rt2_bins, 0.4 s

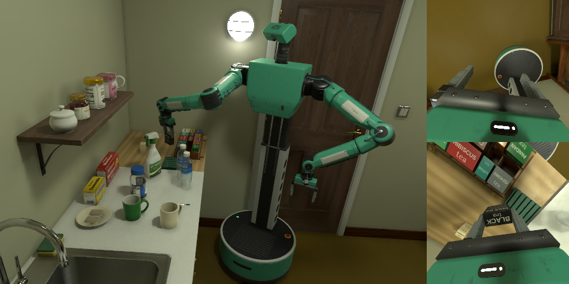R 371 -557 1073, -17 5 -98, 30 96 0, 59. L 290 300 882, 0 0 -100, 0 -100 0, 110. Base. Camera 1778 488 1804, -81 -42 -41, -48 87 6

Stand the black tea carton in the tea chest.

0 85 166 128 128 127 36 137 128 128 128 128 128 128 0 128 128 128
